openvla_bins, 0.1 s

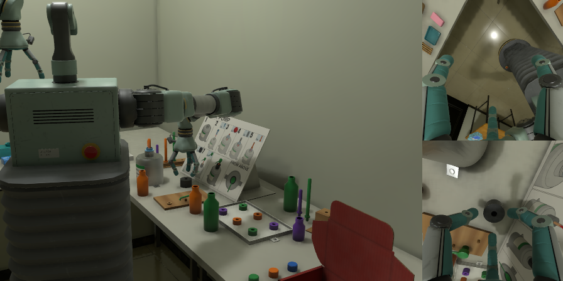R -103 125 1919, -1 97 26, 95 -8 30, 59, tips 0 -38 146, 33 19 146, -33 18 146. L -658 -218 1605, -1 97 26, 98 -4 18, 142, tips 0 82 147, 71 -41 147, -71 -41 147. Base. Camera 687, 1 -97 -26

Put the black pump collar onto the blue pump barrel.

128 134 130 128 128 128 107 128 128 128 128 128 128 128 128 128 128 128 128 128 128 128 255 128 128 128 128 128 128 128 128 128 128 128 128
